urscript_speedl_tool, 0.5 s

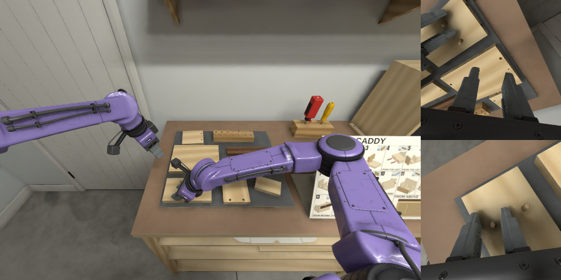R -121 570 325, -55 82 19, 34 0 94, 30. L -193 433 407, 18 97 18, -71 0 70, 34. Base. Head -15 43. Camera 615, 0 68 73, 100 0 0

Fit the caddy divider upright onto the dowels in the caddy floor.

speedl(in_tool([0.001, 0.051, -0.071, -0.14, -0.21, 0.59]), a=5) # right
rq_move(49) # right
speedl(in_tool([0.000, 0.000, 0.000, 0.00, 0.00, 0.00]), a=5) # left
rq_move(163) # left
set_base([0.000, 0.000, 0.000])
set_head([0.00, 0.00])
